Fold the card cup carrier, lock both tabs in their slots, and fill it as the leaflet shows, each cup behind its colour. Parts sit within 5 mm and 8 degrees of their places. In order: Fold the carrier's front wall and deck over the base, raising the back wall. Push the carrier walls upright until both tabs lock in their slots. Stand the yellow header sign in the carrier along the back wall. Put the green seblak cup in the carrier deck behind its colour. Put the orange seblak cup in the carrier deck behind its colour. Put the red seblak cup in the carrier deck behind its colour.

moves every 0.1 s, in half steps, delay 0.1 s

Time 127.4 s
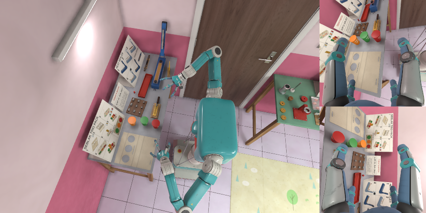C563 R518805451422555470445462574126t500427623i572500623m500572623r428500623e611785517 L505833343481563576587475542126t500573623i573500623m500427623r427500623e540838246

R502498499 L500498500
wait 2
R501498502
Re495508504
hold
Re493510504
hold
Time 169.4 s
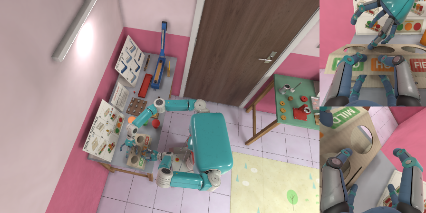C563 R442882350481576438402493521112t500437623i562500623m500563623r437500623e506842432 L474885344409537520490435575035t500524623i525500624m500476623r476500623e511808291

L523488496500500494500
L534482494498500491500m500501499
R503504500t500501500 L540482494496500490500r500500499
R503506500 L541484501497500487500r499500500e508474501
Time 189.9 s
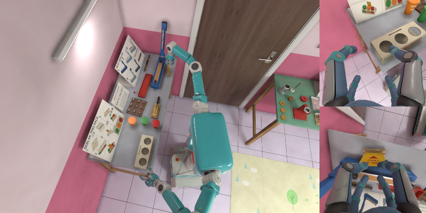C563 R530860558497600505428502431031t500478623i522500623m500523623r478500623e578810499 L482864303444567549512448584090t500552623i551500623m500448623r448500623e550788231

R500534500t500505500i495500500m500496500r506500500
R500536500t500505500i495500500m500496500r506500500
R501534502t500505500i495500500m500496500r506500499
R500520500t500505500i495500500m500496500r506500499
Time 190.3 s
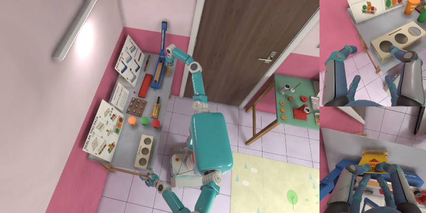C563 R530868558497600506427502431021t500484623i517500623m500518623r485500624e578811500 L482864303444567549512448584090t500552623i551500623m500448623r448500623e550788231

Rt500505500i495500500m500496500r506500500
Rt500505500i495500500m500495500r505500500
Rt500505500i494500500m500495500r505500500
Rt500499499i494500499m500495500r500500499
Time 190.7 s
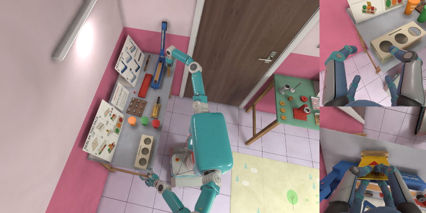C563 R530871558497600506427502431011t500490623i511500624m500514623r490500624e578811500 L482864302444567549512448584090t500552623i551500623m500448623r448500623e550788231

Rt500499499i498500499m500495500
Rm500495500
Rt500508497i490500495m500492496r512500495
Rt500515493i481500489m500485490r520500489
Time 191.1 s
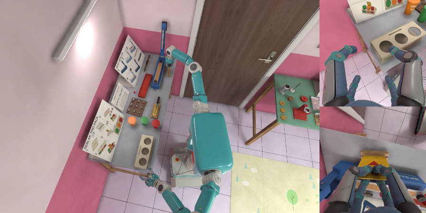C563 R530871558497600506427502431008t500489623i509500624m500510624r490500623e578811500 L482864303444567549512448584090t500552623i551500623m500448623r448500623e550788231

Rt500519489i474500482m500478483r526500483
R501494502
R503470500t500516490i476500483m500479485
R503446497
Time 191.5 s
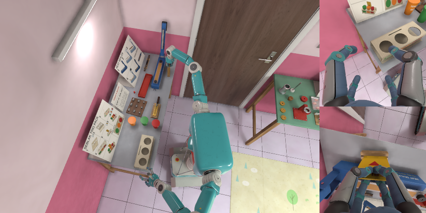C563 R530870558497600506427502431002t500492623i507500623m500508622r493500623e578811500 L482864303444567549512448584090t500552623i551500623m500448623r448500623e550788231

R499430490
R494426478
R489428457
R481432436499502498500
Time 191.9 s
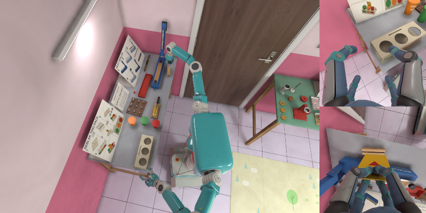C563 R529857556496600506427501431002t500492623i507500623m500508622r493500623e579808499 L482864303444567549512448584090t500552623i551500623m500448623r448500623e550788231

R477450419497502500500
R472470410497502500500e529484493
R471486403497502500500e524492497
R470494399497502500500
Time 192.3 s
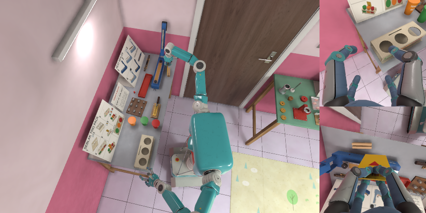C563 R525847542497600505427501432002t500492623i507500623m500508622r493500623e585803497 L482864303444567549512448584090t500552623i551500623m500448623r448500623e550788231

R470498399497502500500
R468500397496504501500
R468500397
R468498397497502500500i477499483r523499484
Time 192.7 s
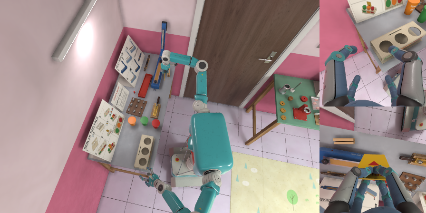C563 R517846517497600503425500434002t500493622i507500623m500508622r493500623e588802497 L482864302444567549512448584090t500552623i551500623m500448623r448500623e550788230

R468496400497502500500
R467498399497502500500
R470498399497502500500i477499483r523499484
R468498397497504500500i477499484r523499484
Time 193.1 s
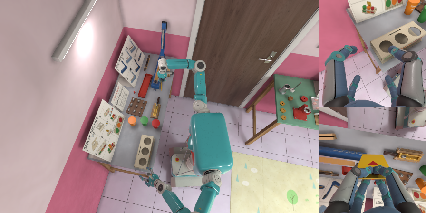C563 R509846495497600501424499435002t500493622i507500623m500508622r493500623e582804498 L482864303444567549512448584090t500552623i551500623m500448623r448500623e550788230

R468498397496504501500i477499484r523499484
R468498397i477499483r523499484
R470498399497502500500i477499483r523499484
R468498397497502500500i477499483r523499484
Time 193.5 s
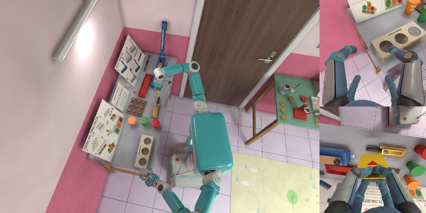C563 R502847472497600499423498436002t500493622i507500623m500508622r493500623e569809498 L482864303444567549512448584090t500552623i551500623m500448623r448500623e550788230

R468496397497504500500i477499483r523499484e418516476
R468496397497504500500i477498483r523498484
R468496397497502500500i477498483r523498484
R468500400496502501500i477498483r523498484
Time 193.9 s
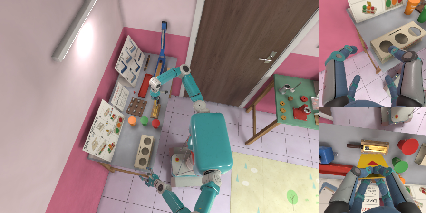C563 R495846449498600498421497438002t500493622i507500623m500508622r493500623e551813493 L482864302444567549512448584090t500552623i551500623m500448623r448500623e550788231

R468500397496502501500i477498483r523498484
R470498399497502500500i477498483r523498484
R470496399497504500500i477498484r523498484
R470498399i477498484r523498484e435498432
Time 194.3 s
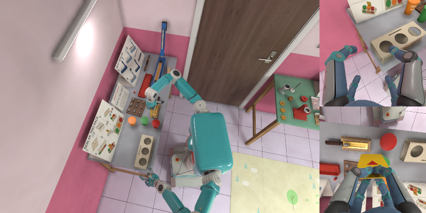C563 R487847427498600496420496439002t500493622i507500623m500508622r493500623e532816482 L482864303444567549512448584090t500552623i551500623m500448623r448500623e550788231

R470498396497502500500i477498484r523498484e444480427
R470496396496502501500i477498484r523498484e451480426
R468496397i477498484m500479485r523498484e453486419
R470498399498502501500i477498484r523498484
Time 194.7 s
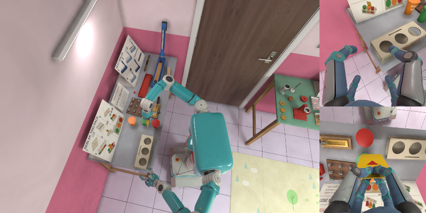C563 R480846404499600494419495441002t500493622i507500623m500508622r493500623e519813466 L482864302444567549512448584090t500552623i551500623m500448623r448500623e550788231

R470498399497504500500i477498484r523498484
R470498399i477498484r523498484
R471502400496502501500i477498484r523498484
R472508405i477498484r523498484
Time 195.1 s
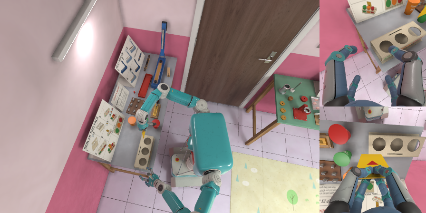C563 R473847382499600492418495443002t500493622i507500623m500508622r493500623e510813445 L482864303444567549512448584090t500552623i551500623m500448623r448500623e550788231

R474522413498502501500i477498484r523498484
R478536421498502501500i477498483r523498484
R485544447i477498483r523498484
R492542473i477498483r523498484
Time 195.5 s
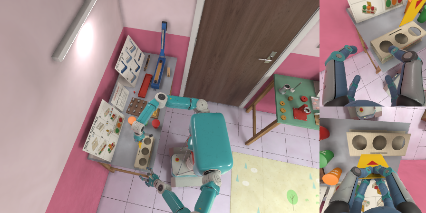C563 R467852362499600491417494444002t500493622i507500623m500508622r493500623e506815426 L482864302444567549512448584090t500552623i551500623m500448623r448500623e550788231

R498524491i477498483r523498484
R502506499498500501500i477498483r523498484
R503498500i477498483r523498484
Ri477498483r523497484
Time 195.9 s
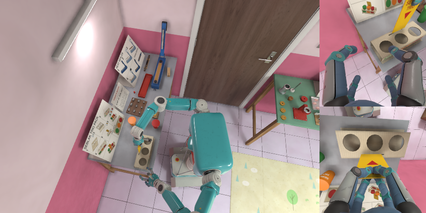C563 R465858359498600490417493444002t500493622i507500623m500508622r493500623e506818423 L481864302444567549512448584090t500552623i551500623m500448623r448500623e550788231

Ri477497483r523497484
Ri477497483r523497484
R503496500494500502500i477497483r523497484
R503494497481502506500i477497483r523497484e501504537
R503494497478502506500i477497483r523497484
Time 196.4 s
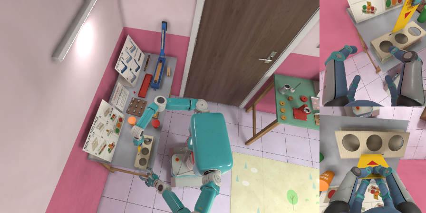C563 R465858359498599488417492445002t500493622i507500623m500508622r493500623e506819424 L482864302444567549512448584090t500552623i551500623m500448623r448500623e550788231

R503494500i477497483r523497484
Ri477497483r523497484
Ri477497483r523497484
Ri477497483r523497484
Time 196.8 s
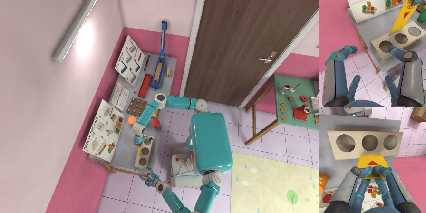C563 R465858358495598479417484447002t500493622i507500623m500508622r493500623e506819429 L482864302444567549512448584090t500552623i551500623m500448623r448500623e550788231

R501498502i477497483r523497484
R498502501500498503500i477497483r523497484
R498504501i477497483r523497484
R500506503i477497483m500479484r523497484
R500506503i477497483r523497484
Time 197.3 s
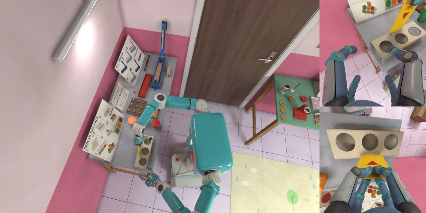C563 R465859358494598479418483446002t500493622i507500623m500508622r493500623e506820430 L482864303444567549512448584090t500552623i551500623m500448623r448500623e550788231

R500506500i477497483r523497484
R502504499i477497483r523497484
Ri477497484r523497485
R503498500i477497484r523497485
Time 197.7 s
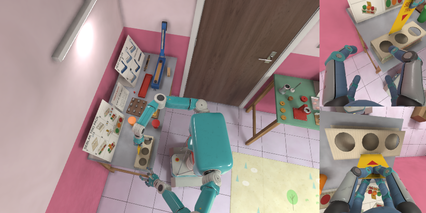C563 R465860358494598479418483446002t500493622i507500623m500508622r493500623e506821430 L482864302444567549512448584090t500552623i551500623m500448623r448500623e550788231

Ri477497483r523497484
Ri477497484r523497484
R503496503i477497484r523497484
R505496506i477497484r523497484
R505498506502500499500i477497484r523497484
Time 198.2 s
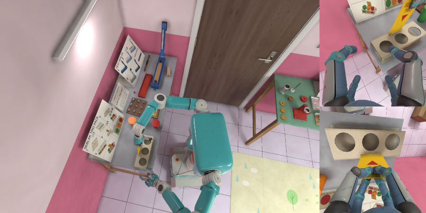C563 R465860359494598479418483446002t500493622i507500623m500508622r493500623e506821430 L482864302444567549512448584090t500552623i551500623m500448623r448500623e550788231

R503500500504500499500i477497484m500479485r523497484
R499502493507500499500i477497484r523497484
R499504490509500498500i477497484r523497484
R501506489509500498500t500515491i477497484r523496484
